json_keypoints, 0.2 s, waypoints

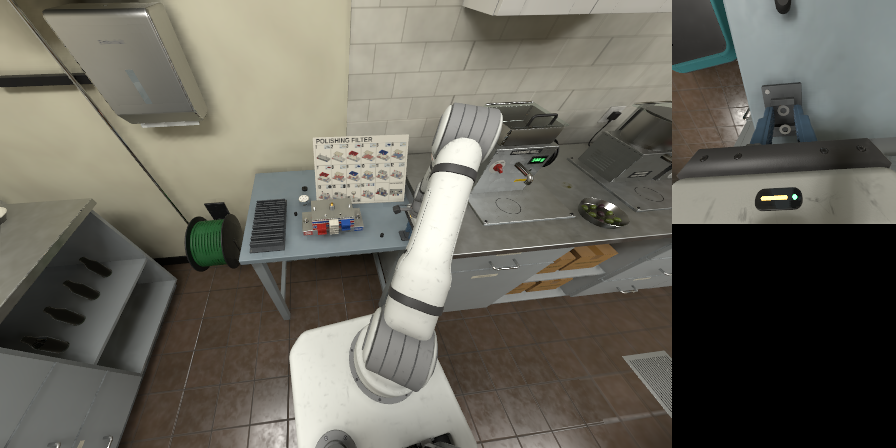R 482 -304 870, 0 1 -100, 99 -13 0, 26. Base. Camera -2 132 1620, 62 -15 -77, -23 -97 0
{"arm": {"points": [481.9, -304.6, 990.1, 458.7, -300.9, 870.2, 504.4, -306.7, 870.0]}, "base": [0.0, 0.0, 0.000]}

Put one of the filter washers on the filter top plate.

{"arm": {"points": [482.6, -304.8, 988.8, 471.7, -302.6, 868.9, 491.6, -305.1, 868.7]}, "base": [0.0, 0.1, 0.000]}
